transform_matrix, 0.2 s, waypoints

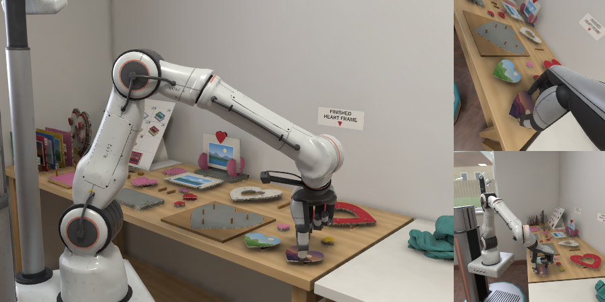R 541 -123 813, 0 0 -100, 51 86 0, 40, tips 21 24 177, 21 109 178, 9 61 102, -14 57 91, -30 56 82. Base. Camera -134 -1130 1310, 41 89 -21, 91 -42 1
matrix: -0.859 0.511 0.003 0.541 0.511 0.859 0.003 -0.123 -0.001 0.004 -1.000 0.813; gripper: 0.040; thumb: 0.021 0.024 0.177; index: 0.021 0.109 0.178; middle: 0.009 0.061 0.102; ring: -0.014 0.057 0.091; little: -0.030 0.056 0.082
base: 0.000 0.000 0.000

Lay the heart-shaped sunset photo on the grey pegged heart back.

matrix: -0.859 0.512 0.003 0.541 0.512 0.859 0.004 -0.123 -0.001 0.005 -1.000 0.825; gripper: 0.025; thumb: 0.022 0.032 0.176; index: 0.023 0.099 0.177; middle: 0.009 0.061 0.097; ring: -0.014 0.057 0.087; little: -0.029 0.057 0.078
